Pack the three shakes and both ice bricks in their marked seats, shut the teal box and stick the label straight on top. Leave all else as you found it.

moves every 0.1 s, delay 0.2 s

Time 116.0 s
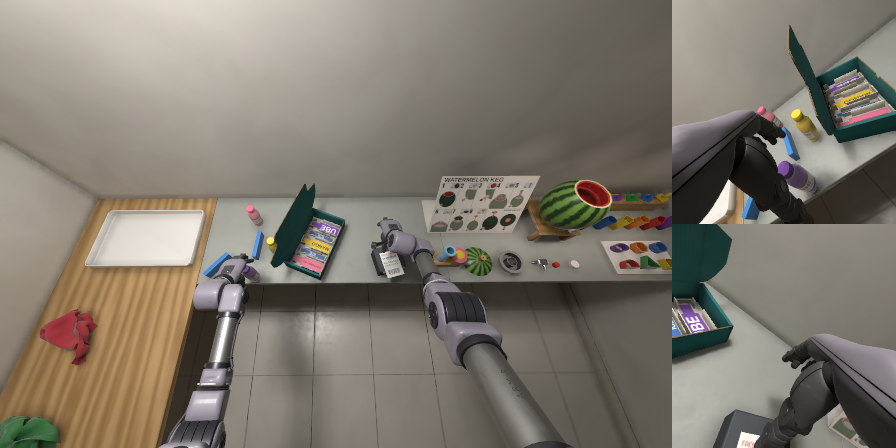C564 R548731344500600500500500600096t515488623i526605624m505606625r484606622l460602603e561632258 L417718301500600500500500400096t515512623i526395624m505394625r484394622l460398603e430653199

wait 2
R502499501501500500500
R505499502503500500500
R509498502504499499500
R513497503506499499500
R517494504508500498500
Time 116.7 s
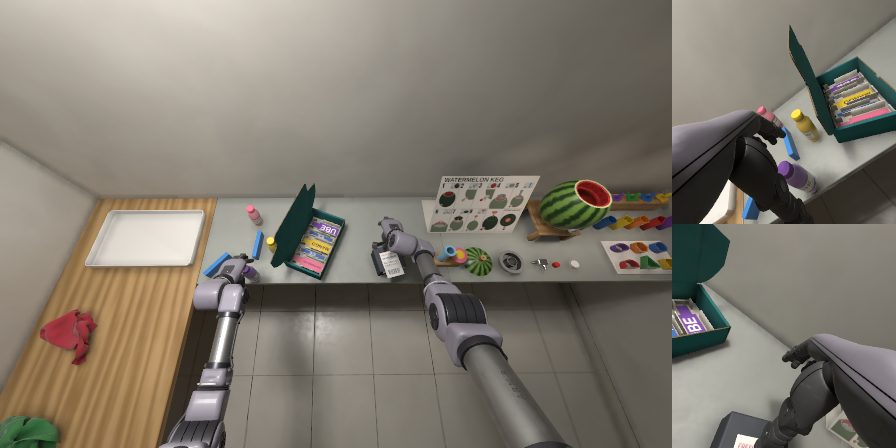C564 R550730345500600504499496600096t515488623i526605624m505606625r484606622l460602603e562633256 L417718301500600500500500400096t515512623i526395624m505394625r484394622l460398603e430653199

R521493503510500497500
R526490502511500496500
R533488500512501495500
R539485498513502493500
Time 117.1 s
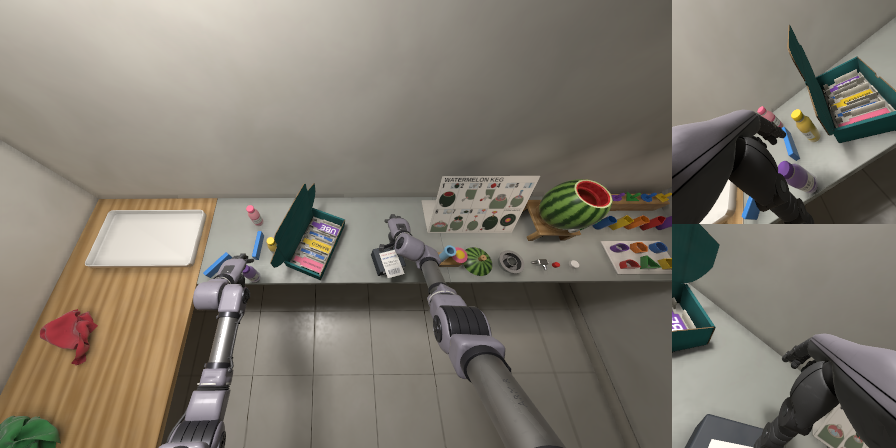C564 R560726347505598518499482598096t515488623i526605624m505606625r484606622l460602603e565638249 L417718301500600500500500400096t515512623i526395624m505394625r484394622l460398603e430653199

R544483493513504491500e512515469
R548481489512505490500e512515466
R553480482511506488500
R555479477509507487500
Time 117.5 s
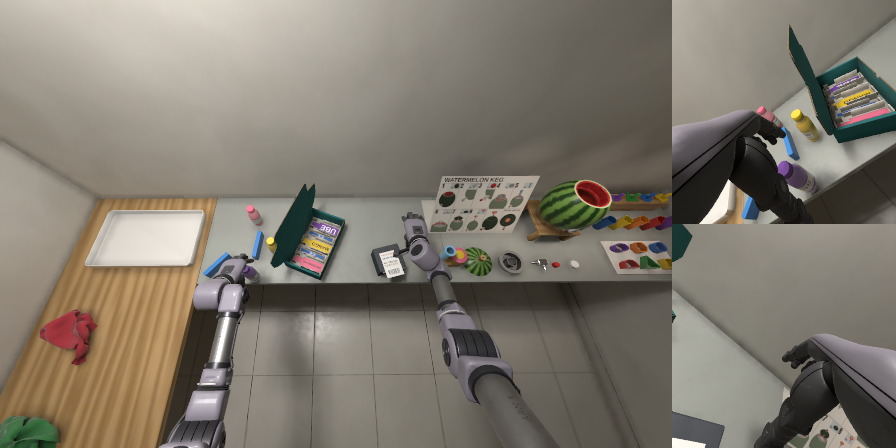C564 R577720345517593533500467594096t515488623i526605624m505606625r484606622l460602603e570644236 L417718301500600500500500400096t515512623i526395624m505394625r484394622l460398603e430653199

R557478470507508486500
R557478465505509486500
R555478461502510487500
R550478461500511488500
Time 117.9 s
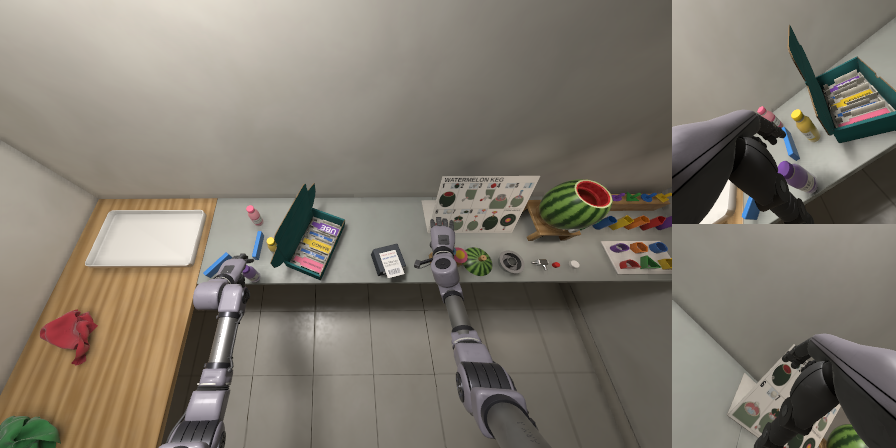C564 R601710333537584539503457590096t515488623i526605624m505606625r484606622l460602603e577648219 L417718301500600500500500400096t515512623i526395624m505394625r484394622l460398603e430653199

R545477460498511489500
R538478462496510492500
R530482461493508494500
R523488461491506496500
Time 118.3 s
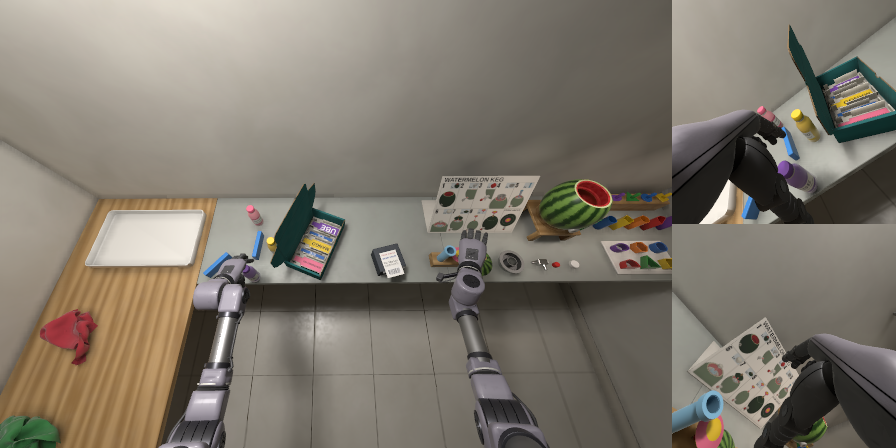C564 R621701316554579530510458590096t515488623i526605624m505606625r484606622l460602603e583649204 L417718301500600500500500400096t515512623i526395624m505394625r484394622l460398603e430653199

R516493462489505498500
R510497462487503500500
R502501465486500502500
R497503468486497503500
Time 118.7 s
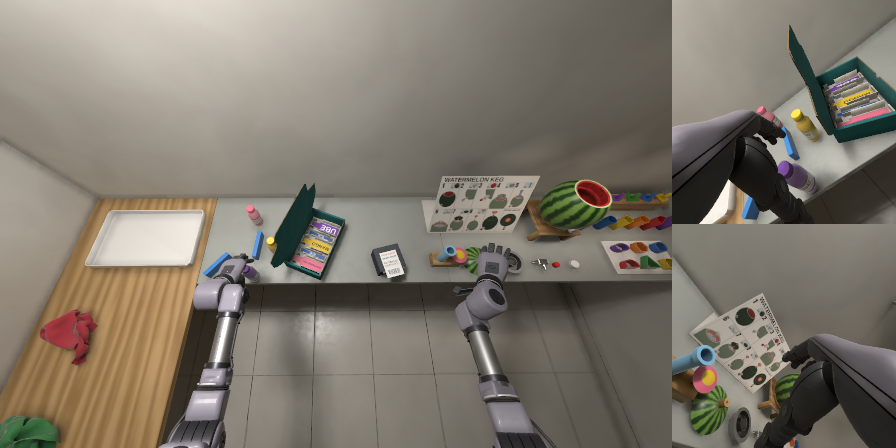C564 R628698300557581515515472595096t515488623i526605624m505606625r484606622l460602603e587646191 L417718301500600500500500400096t515512623i526395624m505394625r484394622l460398603e430653199

R494503471486496503500
R491504474487495504500
R489504477489494504500
R490503481491494504500
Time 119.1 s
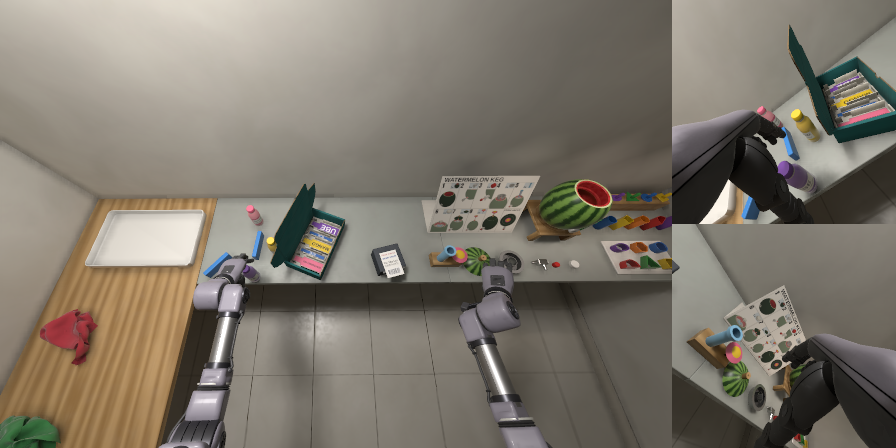C564 R626699287553585502510492599096t515488623i526605624m505606625r484606622l460602603e590644183 L417718301500600500500500400096t515512623i526395624m505394625r484394622l460398603e430653199

R491503485492496503500
R493502490494497502500
R495501494497498502500
R498500498499499501500
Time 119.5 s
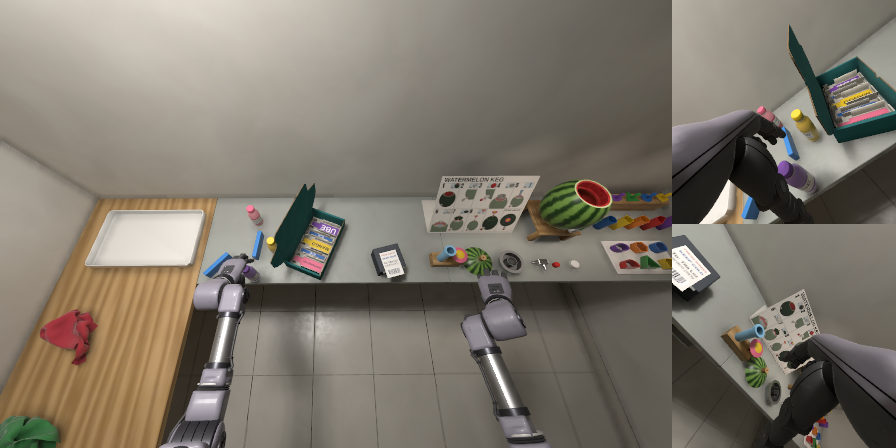C564 R622700280549587495503504600096t515488623i526605624m505606625r484606622l460602603e592642179 L417718301500600500500500400096t515512623i526395624m505394625r484394622l460398603e430653199

R500500500
hold
hold
L502495505502500500500t500499500i500501500m500501500r500501500l500501500
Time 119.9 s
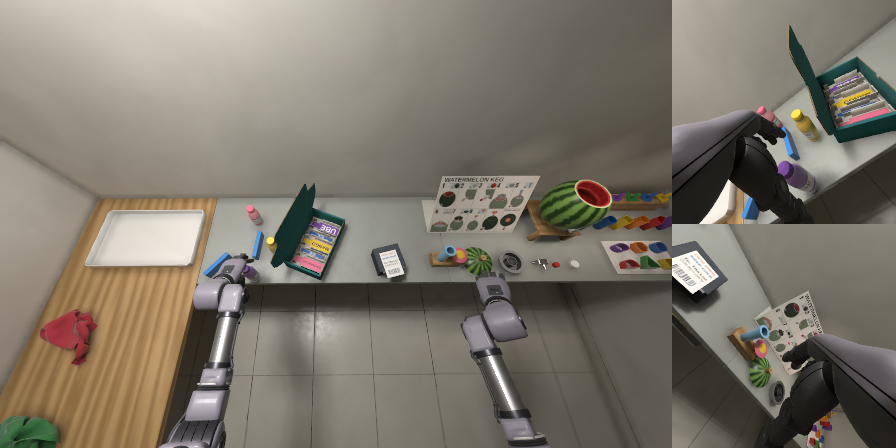C564 R621701279548587495502504600096t515488623i526605624m505606625r484606622l460602603e592641178 L417718301500600500500500400096t515512623i526395624m505394625r484394622l460398603e430653199

L504488512504501500500t500496501i500504501m500504500r500505500l501503502
L507477523507502500500i499505501m500505500
L510468532510503500500t500494501i499506501m500505500r500505500
L512462538513503500500m500505500r500504500
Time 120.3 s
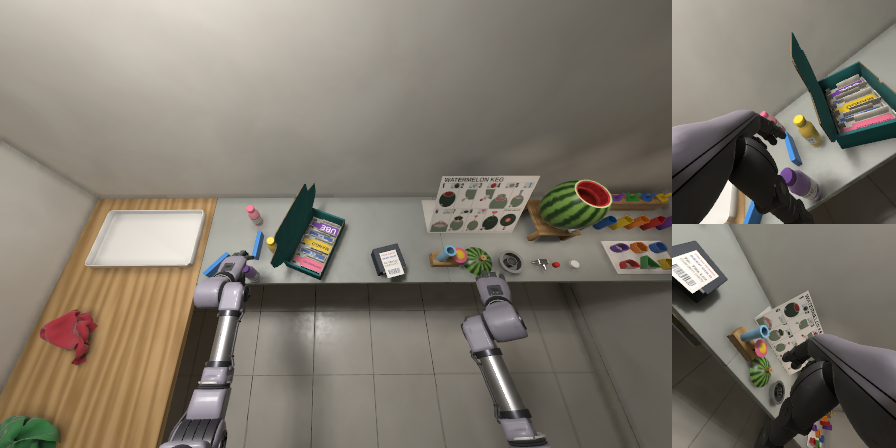C564 R621701279548587495502504600096t515488623i526605624m505606625r484606622l460602603e592641178 L419713306500600505499505400096t515509624i526398625m505397625r484398622l461400604e431653201

L513459541514503500500t500490502i500504501m500502500l501503501
L514457543514503500500t500499500i500500499m500501500r500501500l500499500
L514457543514503501500t500495501i500501500m500501500r500501500l500501501
L513459541514503501500t500488501i500505501m500504500l500501501
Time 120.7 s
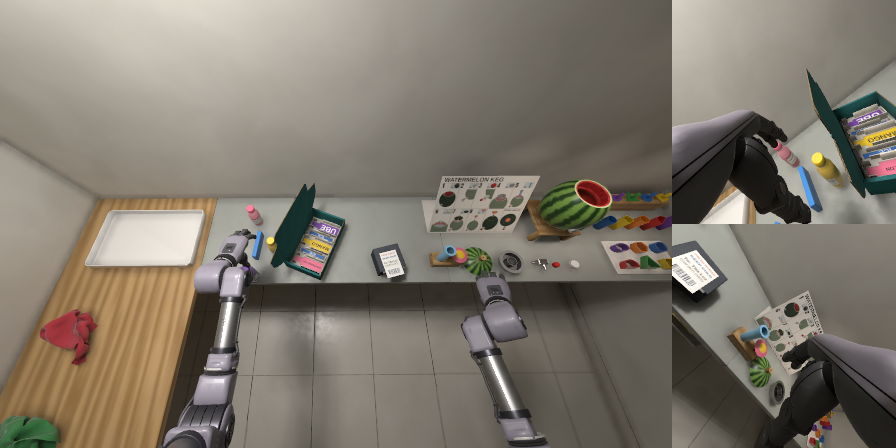C564 R621701279548587495502504600096t515488623i526605624m505606625r484606622l460602603e592641178 L425694326501596526494526404085t515502625i525403626m505401625r485401622l461402605e434653209

L512464536513502500500t500502499i500499500m500501500
L508474526509501500500
L505484516505501500500
L502492508503501500500
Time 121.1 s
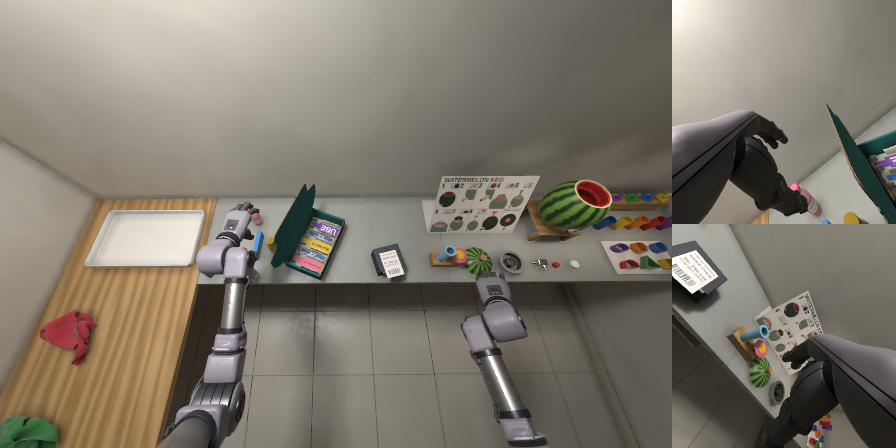C564 R621701279548587495502504600096t515488623i526605624m505606625r484606622l460602603e592641178 L429681339501592540491540409082t515500625i525403626m505403625r485402622l462404606e438652218

hold
Lt500501500
hold
B501500499
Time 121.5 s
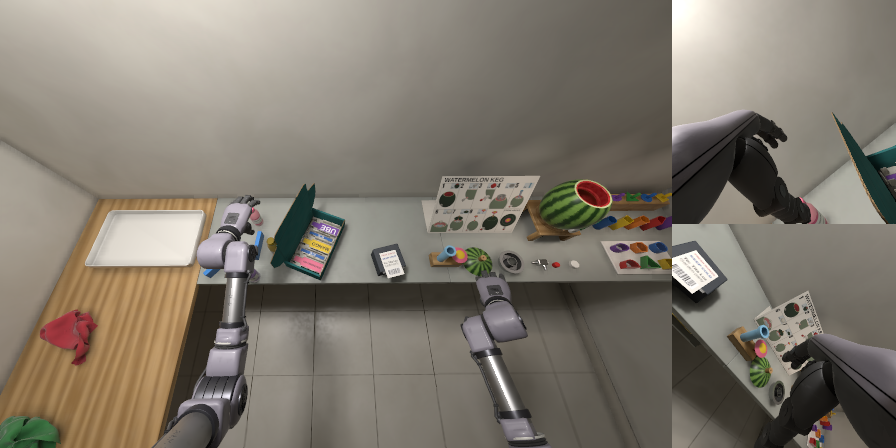C564 R621701279548587495502504600096t515488623i526605624m505606625r484606622l460602603e592641178 L429679341501590543491543410087t515504624i525402626m505402625r485402622l462404606e438651219

B505497490
B511491473
B519485455
B525481443
B528479437
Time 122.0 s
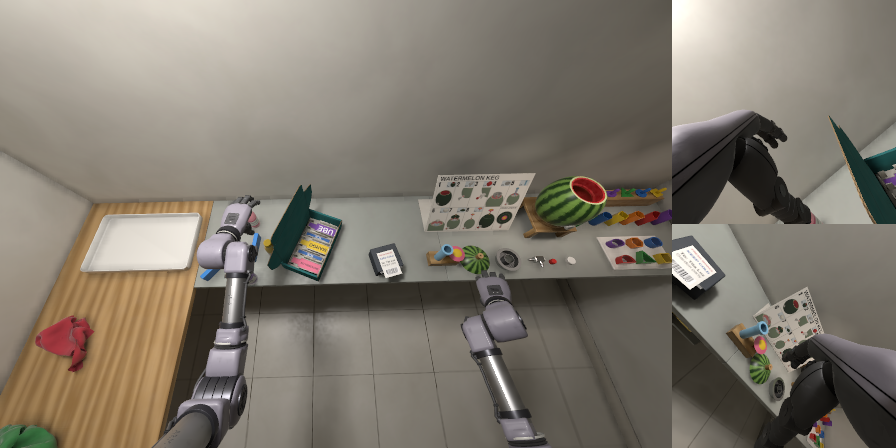C564 R621701279548588495502504600096t515488623i526605624m505606625r484606622l460602603e593641178 L429679341501590543490543410087t515504624i525402626m505402625r485402622l462404606e440651222

B526480440
B522483449
B515489464
B507495483
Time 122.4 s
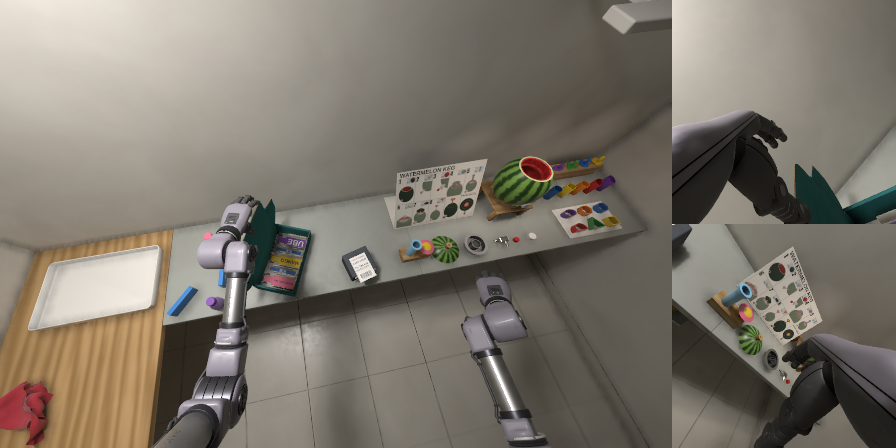C564 R621700279548588495502504600096t515488623i526605624m505606625r484606622l460602603e593641178 L429679341501590543491543410087t515504624i525402626m505402625r485402622l462404606e440651221

hold
hold
hold
hold
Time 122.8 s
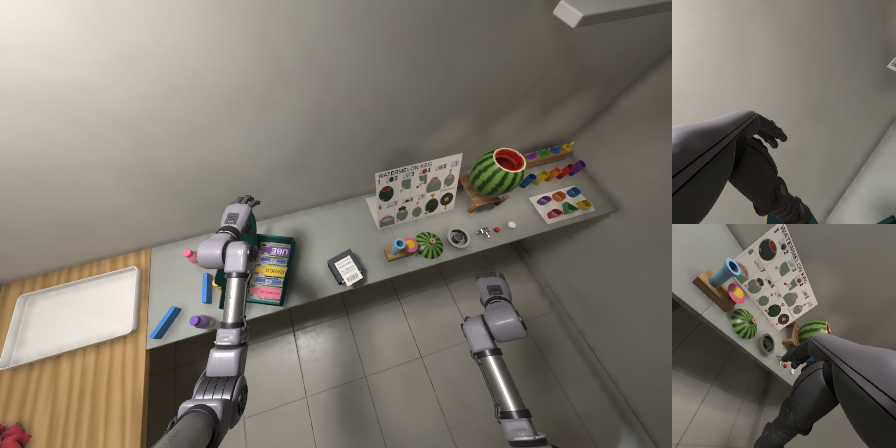C564 R621701279548588495502504600096t515488623i526605624m505606625r484606622l460602603e592641178 L429679341501590543491542410087t515504624i525402626m505402625r485402622l462404606e438651219

hold
R500501500 L500501500
R500505500e500505500 L500505500e500505500
R500510500e500511500 L500510500e500511500
R500516500e501517500 L500516500e500517500
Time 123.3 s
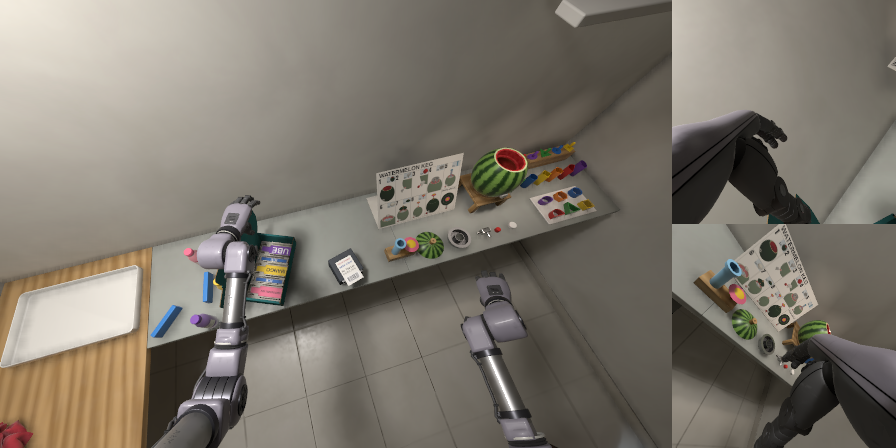C564 R621701279548587495502504600096t515488623i526605624m505606625r484606622l460602603e592642178 L429679341501590543491543410087t515504624i525402626m505402625r485402622l462404606e438652219

R500520500e500520500 L500521500e500520500
R500526500e498523501 L500526500e500522500
R500527500e497524501 L500527500e500522500
R500525500e498523500 L500524500e500522500
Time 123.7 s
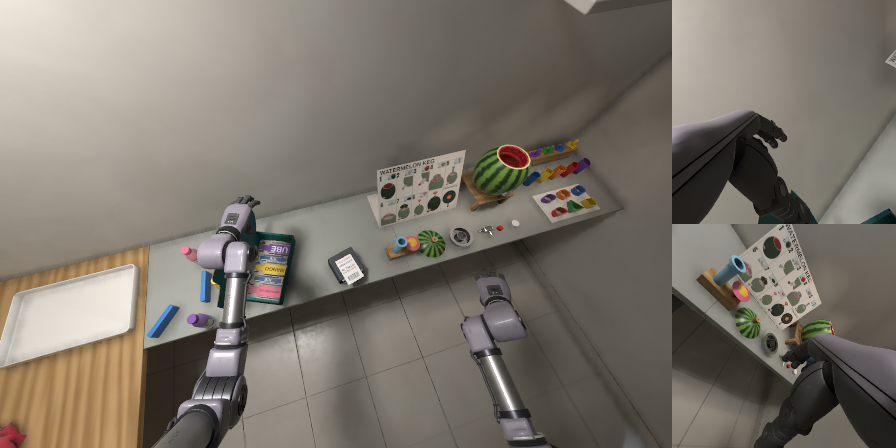C564 R621701279548587495502504600096t515488623i526605624m505606625r484606622l460602603e591643178 L429680341501590543491543410087t515504624i525402626m505402625r485402622l462404606e438653219

R500522500e500522500 L500522500e500522500
R500521500e500521500 L500521500e500522500
R500521500e500521500 L500521500e500521500
R500520500e500521500 L500520500e500521500
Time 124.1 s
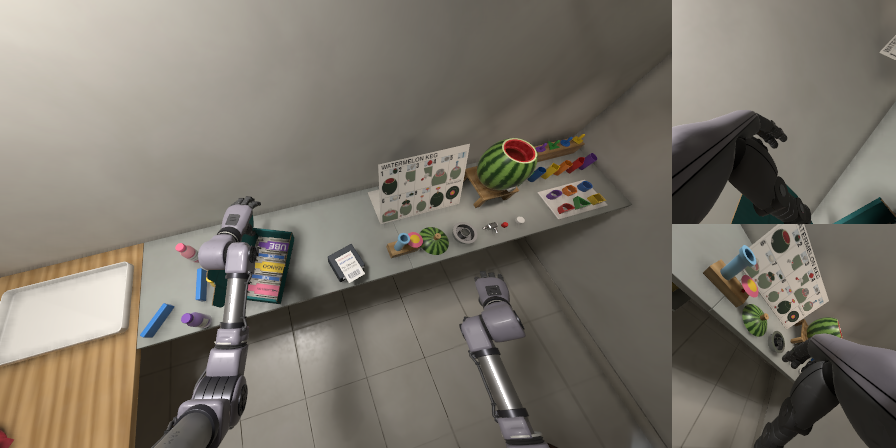C564 R621702279548587495502504600096t515488623i526605624m505606625r484606622l460602603e591643179 L429681341501590543491543410087t515504624i525402626m505402625r485402622l462404606e438653219

R500521500e500521500 L500521500e500521500
R500521500e500521500 L500521500e500521500
R500522500e500521500 L500522500e500521500
R500520500e501521500 L500520500e500522500
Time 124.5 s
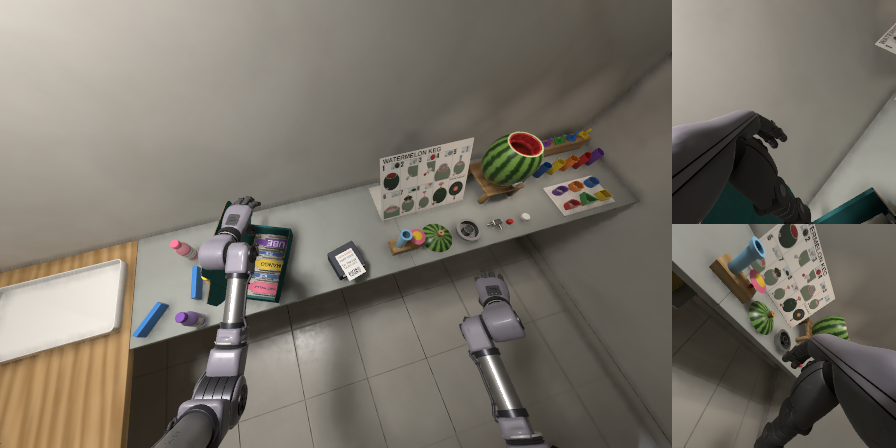C564 R621702279548587495502504600096t515488623i526605624m505606625r484606622l460602603e591642179 L429681341501590543491543410087t515504624i525402626m505402625r485402622l462404606e438651219

R500521500e501521500 L500520500e500522500
R500521500e500521500 L500521500e500522500
R500521500e500521500 L500521500e500521500
R500521500e500521500 L500522500e500521500
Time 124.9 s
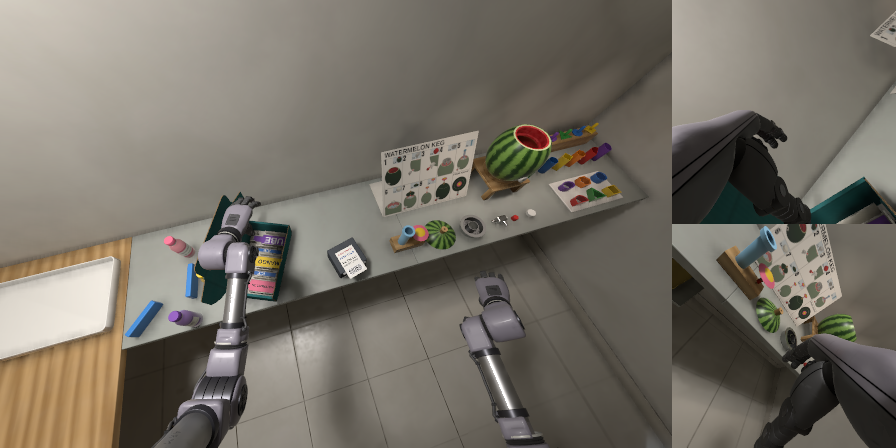C564 R621702279548588495502504600096t515488623i526605624m505606625r484606622l460602603e591643179 L429681341501590543491543410087t515504624i525402626m505402625r485402622l462404606e438653219

R500520500e500521500 L500520500e500521500
R500518500e502520499 L500518500e500521500
R500513500e504518499 L500513500e500520500
R500507500e503510499 L500507500e500512500
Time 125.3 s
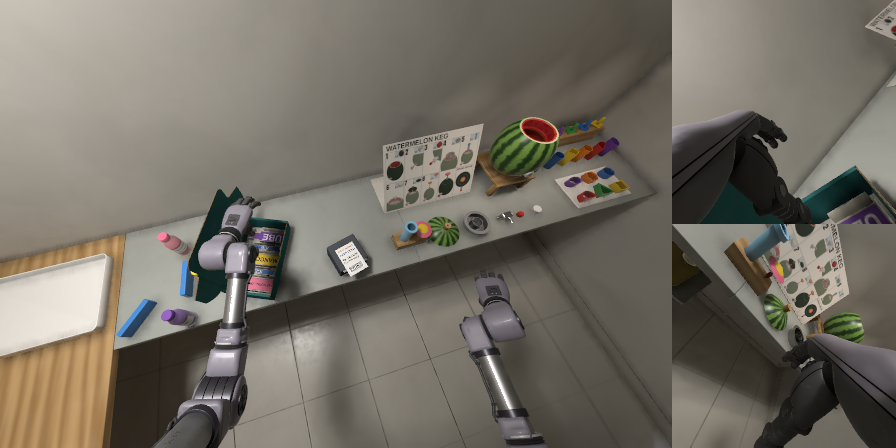C564 R621702279548587495502504600096t515488623i526605624m505606625r484606622l460602603e591643179 L429681341501590543491543410087t515504624i525402626m505402625r485402622l462404606e438653219

hold
hold
hold
hold
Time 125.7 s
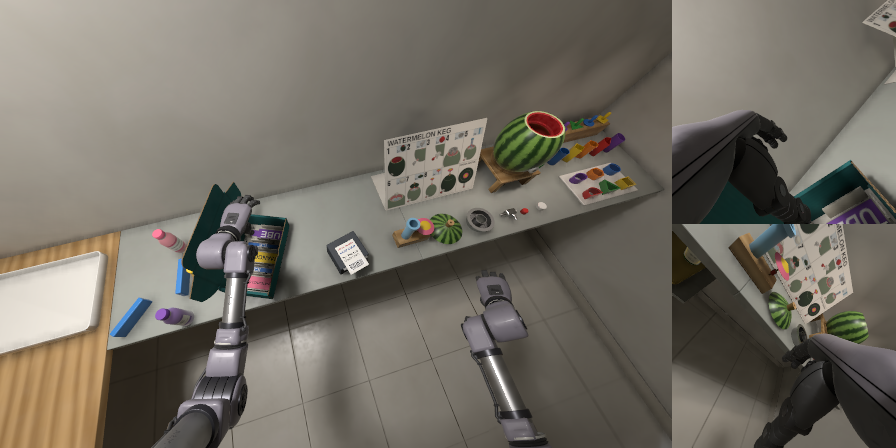C564 R621700279548587495502504600096t515488623i526605624m505606625r484606622l460602603e592641178 L429679341501590543491543410087t515504624i525402626m505402625r485402622l462404606e438651219

hold
L500505496498500500500
L499511490496500500500
L499520480492500500500
L498527472488501500500
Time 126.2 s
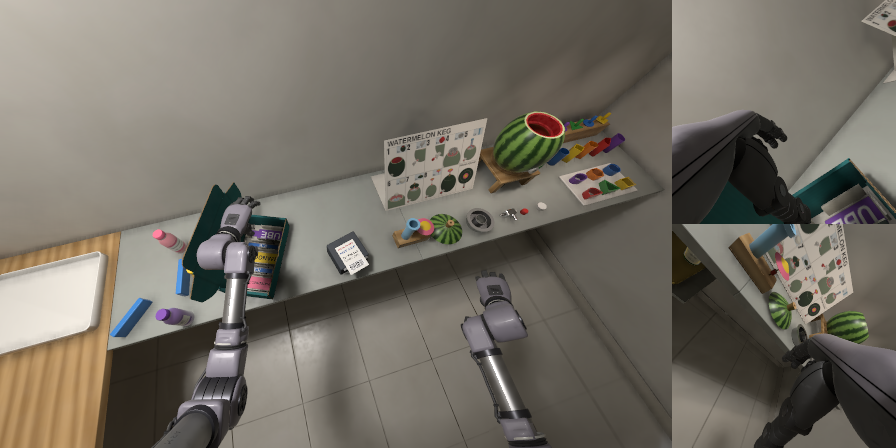C564 R621700279548587495502504600096t515488623i526605624m505606625r484606622l460602603e592641178 L429681339501592540491540409087t515504624i525402626m505402625r485402622l462404606e438652218

L498534468481501501500
L497538469476501501500
L498537476478502501500
L499533482483502501500
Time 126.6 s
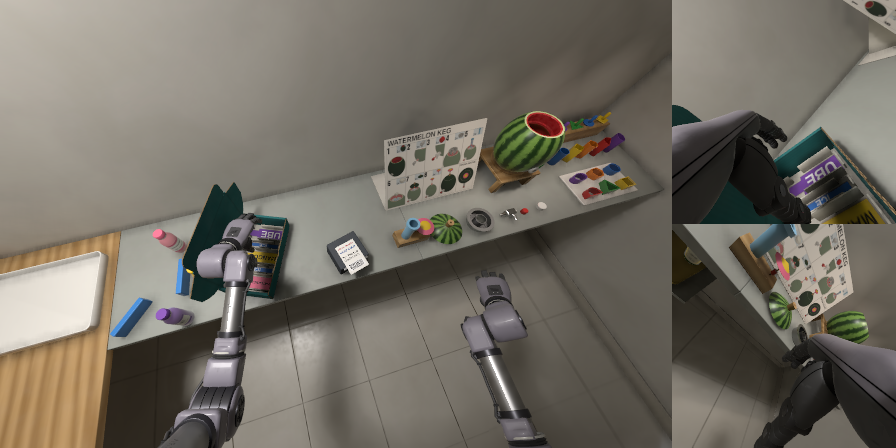C564 R621701279548587495502504600096t515488623i526605624m505606625r484606622l460602603e592641178 L428695326501599516489516402087t515504624i525402626m505402625r485402622l462404606e437652215

L499524489490501501500
L500515496496500500500
L500507499
L500502500
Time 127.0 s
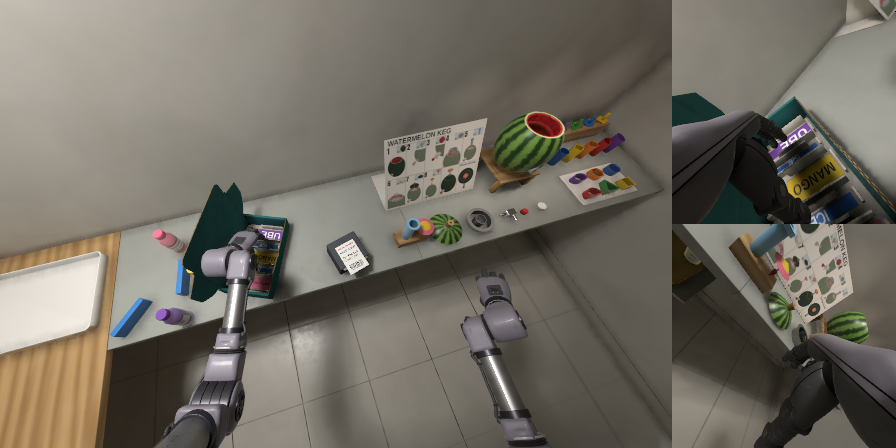C564 R621701279548587495502504600096t515488623i526605624m505606625r484606622l460602603e592641178 L428705320500600500487500401087t515504624i525402626m505402625r485402622l462404606e437652217

hold
hold
L500505501
L500511501
L500518501
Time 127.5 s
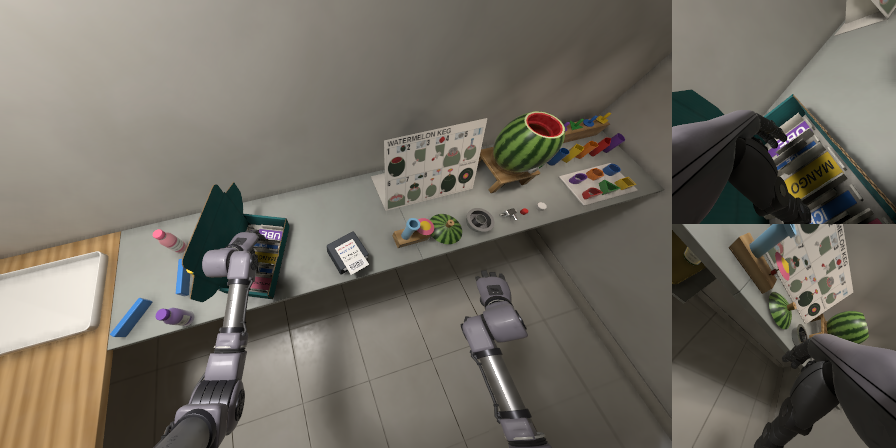C564 R621701279548587495502504600096t515488623i526605624m505606625r484606622l460602603e592641178 L428707320500600500488500401087t515504624i525402626m505402625r485402622l462404606e437652217

L500522501i500501500
L500523501
L500521500
L499518500
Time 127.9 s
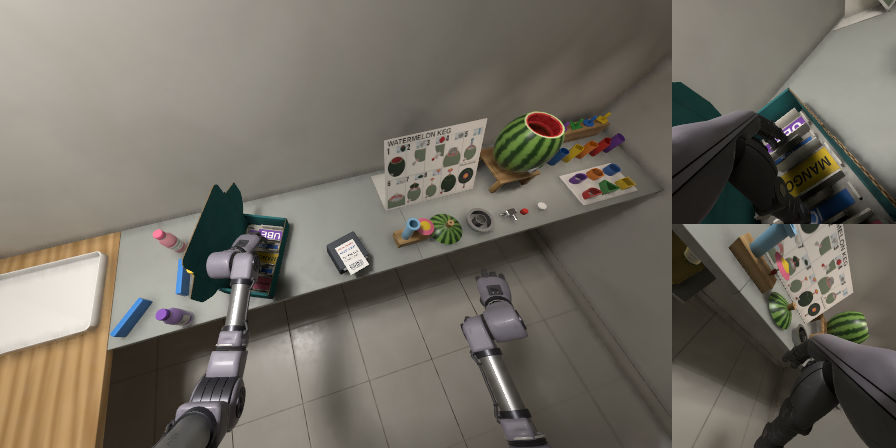C564 R621701279548587495502504600096t515488623i526605624m505606625r484606622l460602603e592641178 L428714320500600500488500401087t515504624i525403626m505402625r485402622l462404606e438651219

L499514500
L500508500
hold
hold
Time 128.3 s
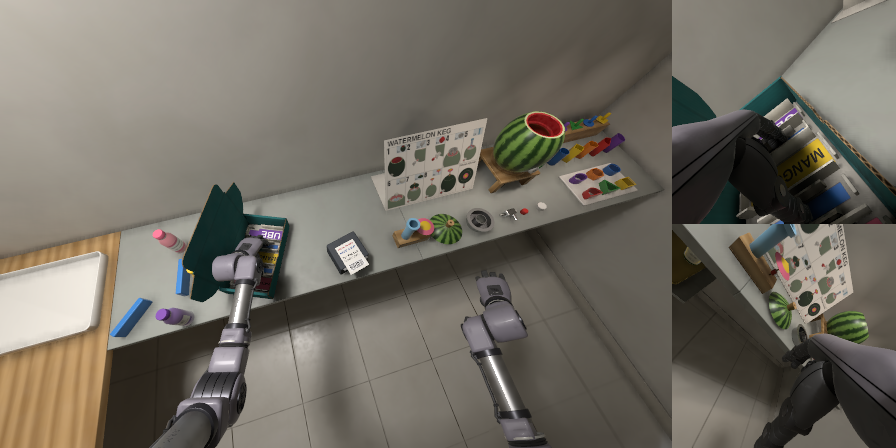C564 R621701279548587495502504600096t515488623i526605624m505606625r484606622l460602603e592641178 L427720321500600500488500401085t515504624i525403626m505403625r485402622l462404606e438651220

Lt500498500i500501500m500502500r500502500l500501500
Lt500494500i500504500m500505500r500505500l501503501
Lt500491500i499508500m500509500r501508500l501506502
L500502499t500494500i499510500m500505500r501510500l502508503
Lt500495500i500504500m500501500r500505500l502507502
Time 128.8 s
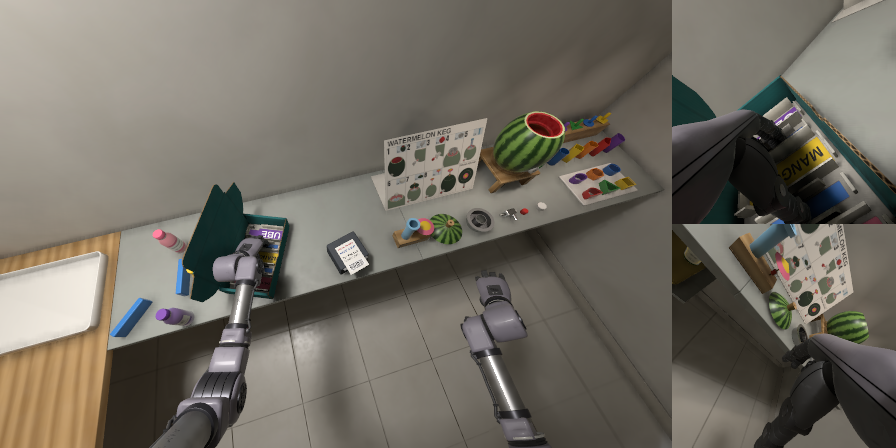C564 R621701279548588495502504600096t515488623i526605624m505606625r484606622l460602603e592642178 L428721320500600501488501401079t515500624i525406626m505406625r485405622l462406607e438651220

Lt500494500i500499500m500501500r500501500l501504501
Lt500486500i500503500m500502500r500501500
Lt501478500i499508501m500505500r500502500
Li499510501m500506500
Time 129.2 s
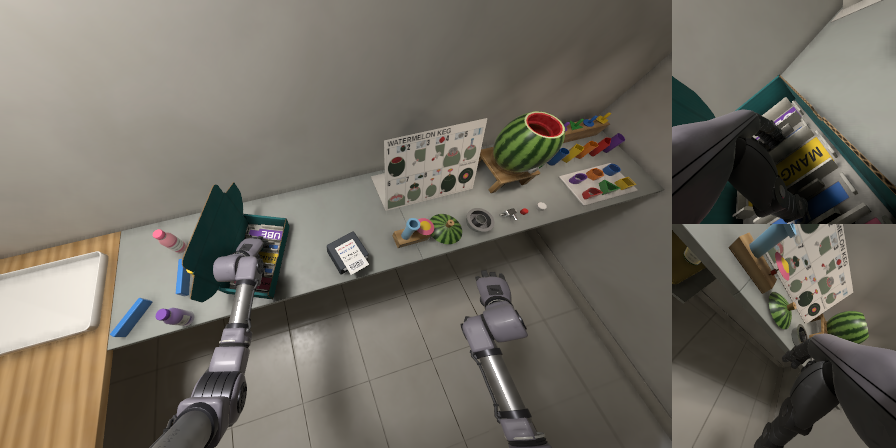C564 R621701279548587495502504600096t515488623i526605624m505606625r484606622l460602603e592641178 L428721320500600500487500401072t515496624i525409626m505409625r485409621l464414609e438651220

Lt501478499i499512500m500508499r500503500l500501500
hold
Lr500504500l500501500
Li499511500m500508500
L501500500500501500500
L504500499500503500500
L508500498500507500500
L516500495500514500500
L521500493500520500500
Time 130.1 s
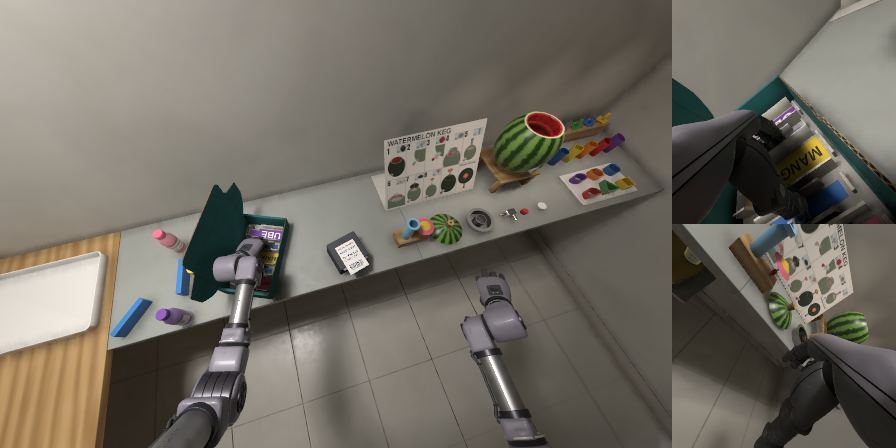C564 R621701279548588495502504600096t515488623i526605624m505606625r484606622l460602603e592641178 L428721320500600500485500401071t515496625i524410625m505409625r485409621l464415609e438651220

L524500491500524500500
L523500490500525500500
L519500490500525500500
L516500491499525499500
